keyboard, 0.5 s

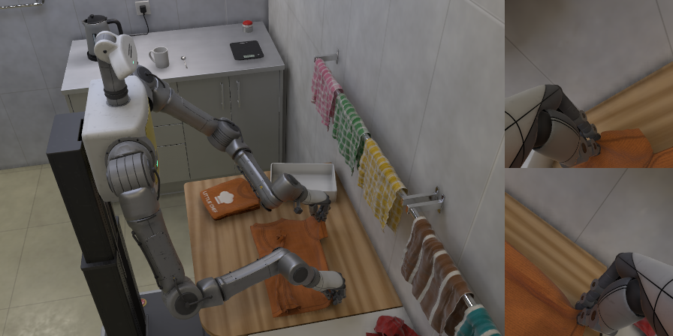R 223 1357 988, 14 99 2, 98 -14 17, 0, tips 17 42 135, 26 55 136, 9 55 136, -11 51 131. L 217 1312 1302, 14 99 5, -93 15 -32, 0, tips 17 -44 134, 25 -56 136, 5 -54 135, -11 -51 132. Base. Camera 1400, -2 63 77, 100 3 0

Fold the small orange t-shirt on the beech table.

R> a14 r11 s3 i1 l7 L> a44 r23 s5 i2 e2 l6 thumb 0 0 1
